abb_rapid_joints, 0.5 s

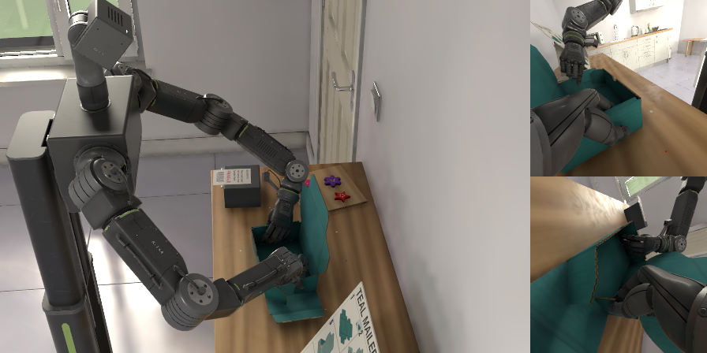R joints 46 43 -75 90 82 -35 -72, 509 -108 47, 41 5 -91, -11 99 0, 0, tips 12 31 105, 14 43 106, 5 36 62, -9 33 55, -18 33 50. L joints 53 27 -82 57 121 -73 -71, 433 99 27, -50 -9 -86, 1 99 -10, 3, tips 14 -31 104, 17 -47 106, 3 -45 105, -10 -44 102, -23 -43 92. Torso joints 892. Base. Camera 363 -1424 1397, 4 80 -60, 100 -6 -2
T_ROB_R: MoveAbsJ [45.9,42.6,-75.1,89.6,82.3,-34.8,-72.4], vmax, fine, tool0;
T_ROB_R: g_MoveTo 0.0;
T_ROB_R: Set_thumb [12.1,31.4,105.4];
T_ROB_R: Set_index [13.9,43.5,105.6];
T_ROB_R: Set_middle [4.8,36.2,62.1];
T_ROB_R: Set_ring [-8.5,33.5,55.3];
T_ROB_R: Set_little [-18.1,32.6,50.3];
T_ROB_L: MoveAbsJ [52.5,27.3,-82.0,56.6,120.9,-73.0,-70.6], vmax, fine, tool0;
T_ROB_L: g_MoveTo 2.7;
T_ROB_L: Set_thumb [14.5,-30.8,104.1];
T_ROB_L: Set_index [17.1,-46.8,105.5];
T_ROB_L: Set_middle [2.9,-45.3,104.7];
T_ROB_L: Set_ring [-10.5,-43.7,102.2];
T_ROB_L: Set_little [-23.4,-42.7,91.9];
Set_torso [892.5];
Set_base [0.0,0.0,0.0];

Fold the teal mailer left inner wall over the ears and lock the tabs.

T_ROB_R: MoveAbsJ [44.4,42.8,-75.4,90.4,79.4,-31.8,-71.8], vmax, fine, tool0;
T_ROB_R: g_MoveTo 0.5;
T_ROB_R: Set_thumb [18.9,70.0,80.3];
T_ROB_R: Set_index [22.3,7.3,79.9];
T_ROB_R: Set_middle [5.6,36.3,56.9];
T_ROB_R: Set_ring [-8.5,33.5,51.2];
T_ROB_R: Set_little [-16.7,32.6,46.8];
T_ROB_L: MoveAbsJ [52.2,26.1,-82.1,54.1,121.5,-74.4,-71.0], vmax, fine, tool0;
T_ROB_L: g_MoveTo 0.0;
T_ROB_L: Set_thumb [18.1,-65.9,83.6];
T_ROB_L: Set_index [16.2,-26.2,95.3];
T_ROB_L: Set_middle [3.8,-36.4,100.3];
T_ROB_L: Set_ring [-9.7,-38.9,100.0];
T_ROB_L: Set_little [-23.1,-42.3,90.9];
Set_base [-0.1,0.0,0.0];
